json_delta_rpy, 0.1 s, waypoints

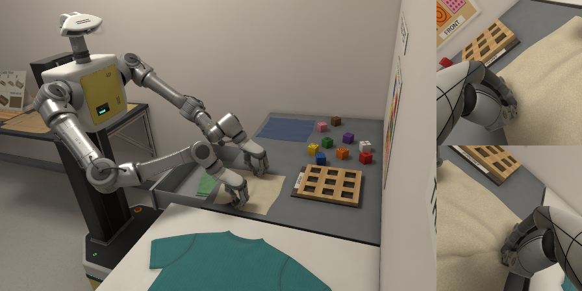R 786 -169 794, -1 0 -100, 100 4 -1, 0, tips 19 54 129, 24 61 133, 6 61 134, -12 62 132. L 791 24 795, -1 0 -100, -100 4 1, 0, tips 19 -54 130, 24 -65 133, 6 -68 134, -12 -63 131. Base. Camera 1180 -1021 1528, -41 78 -47, 91 41 -11

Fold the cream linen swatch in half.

{"right": {"position": {"x": -1.3, "y": -0.2, "z": -5.9}, "rotation": {"roll": 0.1, "pitch": 0.1, "yaw": -0.1}, "thumb": {"thumb_x": 2.1, "thumb_y": 21.6, "thumb_z": -12.4}, "index": {"index_x": -2.0, "index_y": -14.0, "index_z": -6.0}, "middle": {"middle_x": 0.0, "middle_y": -9.5, "middle_z": -3.9}, "ring": {"ring_x": 0.0, "ring_y": -2.0, "ring_z": 0.0}}, "left": {"position": {"x": -1.4, "y": -0.1, "z": -4.4}, "rotation": {"roll": -0.1, "pitch": 0.4, "yaw": 0.1}, "thumb": {"thumb_x": -2.3, "thumb_y": 12.7, "thumb_z": 4.7}, "index": {"index_x": 1.1, "index_y": -4.4, "index_z": 2.2}, "middle": {"middle_x": 0.5, "middle_y": 1.0, "middle_z": 0.8}, "ring": {"ring_x": 0.0, "ring_y": -0.9, "ring_z": 0.0}}, "base": {"forward": 0.0, "left": -0.2, "turn_left": 0.0}}
